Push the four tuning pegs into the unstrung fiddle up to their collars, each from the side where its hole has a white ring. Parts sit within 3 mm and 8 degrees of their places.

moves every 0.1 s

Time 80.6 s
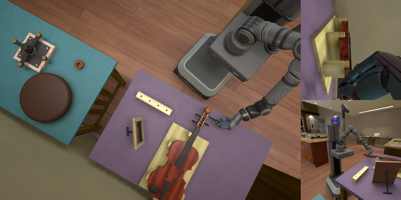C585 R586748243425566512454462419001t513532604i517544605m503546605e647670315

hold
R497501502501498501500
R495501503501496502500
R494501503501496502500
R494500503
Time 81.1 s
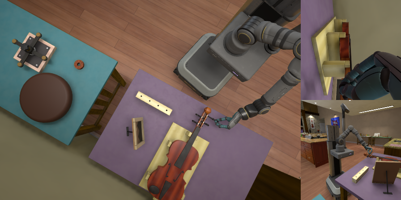C585 R585748244424564510457462418001t513532604i517544605m503546605e648670315

R493500503
R493500504
R492500504
R491500505501500499500
R492500503507500496500
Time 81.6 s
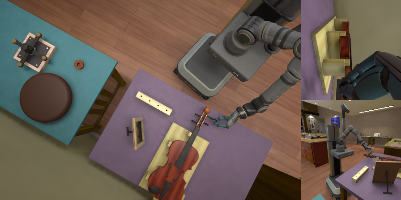C585 R583748245424564510458463417001t514532604i517545606m503546605e647670315

R493499502513501493500
R493499501518501490500
R493499501520501489500
R493499500521500488500
R493499500522500488500
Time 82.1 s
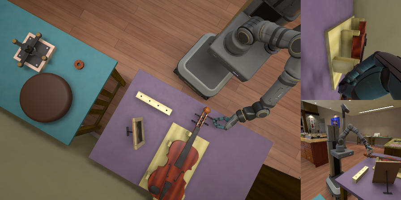C585 R583748245431569524455485412001t515531604i518545606m503544604e640665315

R494499500522500487500
R494499501521500488500
R495500501516500490500
R495500502
hold
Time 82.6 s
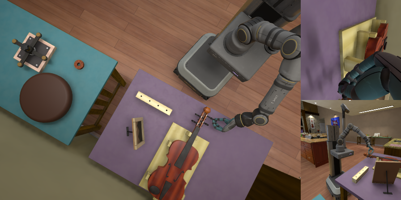C585 R583748245441570540456514411000t516531604i518545606m503544604e631664313

R495500503502501499500
hold
hold
R497500502
R499500501
hold
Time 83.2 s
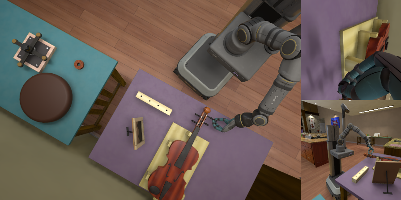C585 R583748245442570541455515412000t516531604i518545606m503544604e631664313

hold
hold
Rt502519492i499489495m500506501
Rt512483500i499509500m500511500
Rt513466500i499511501m500512501
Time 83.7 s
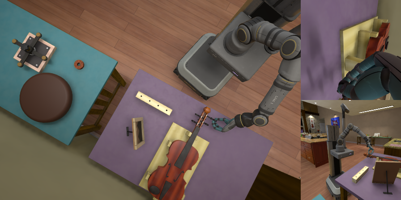C585 R583748245442570541455515412009t520528604i517548605m503550604e631664313

Rt512463500i500520503m500519505
Rt512469496i501520502m500520504
R500499500t512478493i502520500m500520503
Rt512481491i502515499m500521501
Rt509486492i502517497m500521498
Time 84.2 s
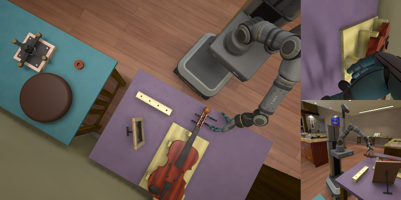C585 R583748245442570542455515412081t539484598i519576608m503579609e631664313

Rt510492493i501516496m500521497
Rt513497494i501509497m500521495
Rt512500495i501509497m500520493
Rt512500495i501509497m500520491
Rt513499492m500519489
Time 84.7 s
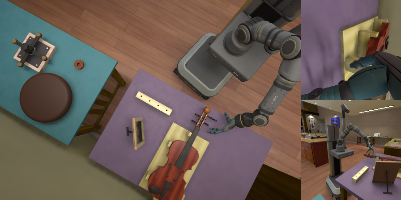C585 R583748245442570542455515412081t556482591i520590604m503611600e631664313

Rt512500492i500508496m500518487
Rt513499490i500508496m501514488
R498501500501498501500t513501489i500508496m501509491
R497502500503495502500t511502491i501508496
R495504500506491505500t511503490i501508496m500502498
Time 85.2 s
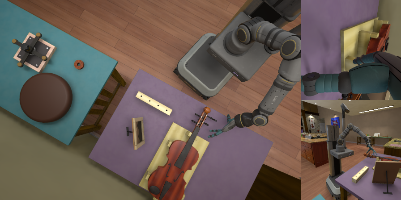C585 R582748245441569541456515411081t574484578i520599600m504628586e631664313

R493505500509487507500t509503491i501507495
R491506500511484508500t509503492i501507495
R490507500513482509500t508504492i501507495
R490508501514481510500t507503491i501507495
R490508501514480510500t508501486i501507494
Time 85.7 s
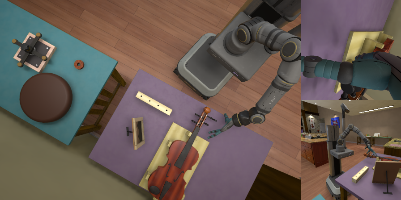C585 R579750245426556537472525407081t587492567i521606596m504629586e632666311

R490508501514480510500t508502486i500507494
R489508501514480510500t507504489i500507494
R489508501514480510500t505504490i500507494
R489508501514480510500t506506487i501507494
R489508501513480510500t505505486i501506494
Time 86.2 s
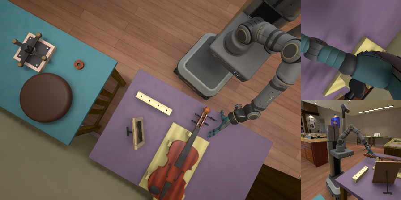C585 R574753244410538522495541409081t599498546i522615588m504629586e634667310

R489508502512482509500t504505488i501506493
R488506503510485508500t504506487i501506493
R487504505508489506500t503505489
R486503506
R485501508
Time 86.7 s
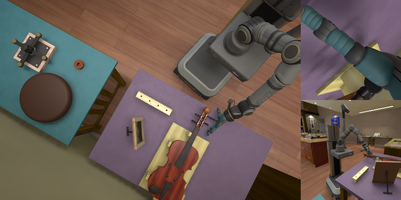C585 R570755245404527510506552414081t604508532i523620582m504629586e635668309

R484500508
R484500509e500499500
R485499508t500499499e500499500
R483498509e499499500
R483498509
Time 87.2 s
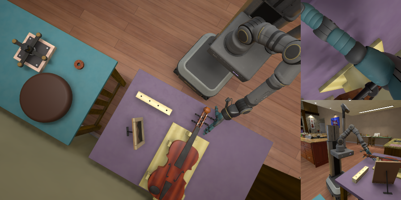C585 R567755247404527510506552415081t604507530i523620582m504629586e635668309

R482498509
hold
hold
hold
hold
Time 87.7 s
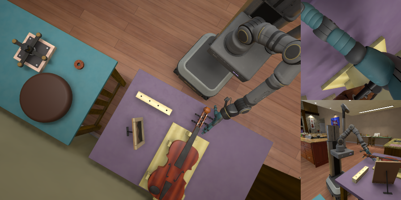C585 R566755248404526511505553415081t604507530i523620582m504629586e635668309

hold
hold
R487497505
R486496506
R483495508
R481495510
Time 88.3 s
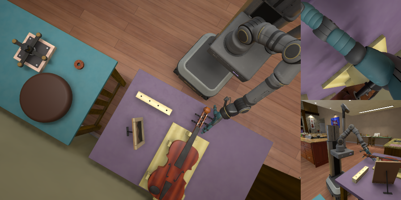C585 R565754248404526511505553415081t604506530i523621582m504629586e635668310

R478496511
R477497512
R477498511
R478498510
hold
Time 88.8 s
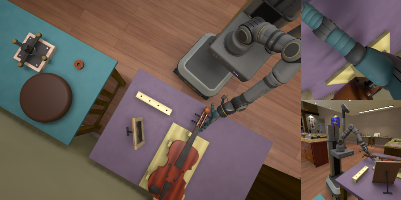C585 R561754250404526511505553415081t603506530i523621582m504629586e634667310

R484498507
hold
hold
hold
hold
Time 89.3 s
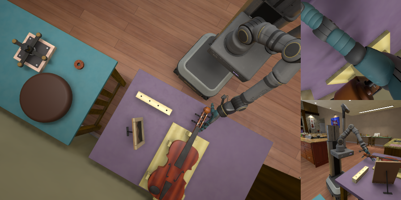C585 R561754251404526511505553415081t603506530i523621582m504629586e634667310

R495500501
R505500496
R513496489
R521490484
R528478480
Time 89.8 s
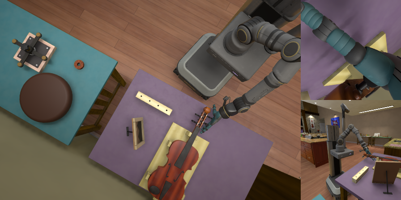C585 R563753249404527511505552415081t603506530i523621582m504629586e634667310

R533467480
R533459481
R531456483
R525462486
R518471490
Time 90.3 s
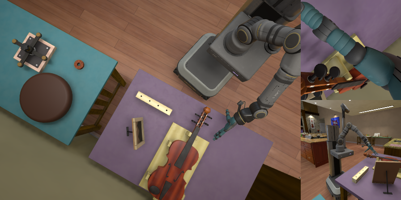C585 R576739241404527510506552415081t603506530i523621582m504629586e632661317

R511482494
hold
hold
hold
hold
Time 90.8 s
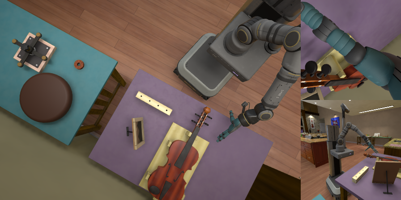C585 R579735240404527510506552415081t603506530i523621582m504629586e632660319

hold
hold
hold
hold
hold
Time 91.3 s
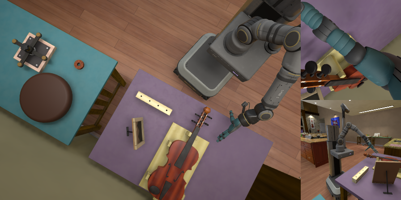C585 R579735240404527510506552415081t603506530i523621582m504629586e632660319

done
